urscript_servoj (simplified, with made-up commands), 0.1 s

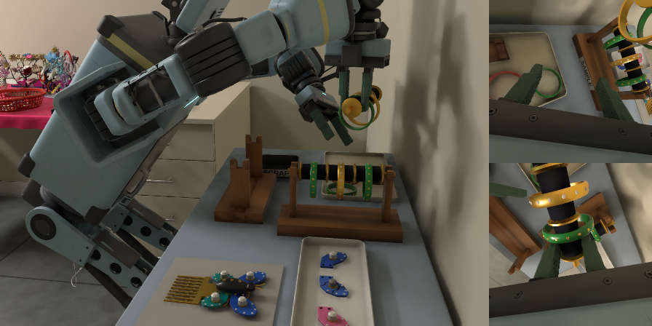R joints 154 36 -92 77 -72 108 153, 582 -246 233, 0 0 -100, 94 -33 0, 29. L joints 134 15 -88 104 -119 54 77, 557 -121 132, 48 -61 -63, -50 -78 37, 76. Torso joints 232. Base. Camera 530 -1178 431, -16 93 -33, 99 17 -2
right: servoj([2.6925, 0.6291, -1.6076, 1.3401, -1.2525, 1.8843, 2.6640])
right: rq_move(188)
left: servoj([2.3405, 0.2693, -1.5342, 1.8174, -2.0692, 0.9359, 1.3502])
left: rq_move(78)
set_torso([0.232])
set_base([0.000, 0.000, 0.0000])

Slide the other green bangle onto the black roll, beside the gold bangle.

right: servoj([2.6944, 0.6293, -1.6061, 1.3392, -1.2511, 1.8851, 2.6640])
right: rq_move(213)
left: servoj([2.3974, 0.2394, -1.6251, 1.7874, -1.9906, 0.9216, 1.0713])
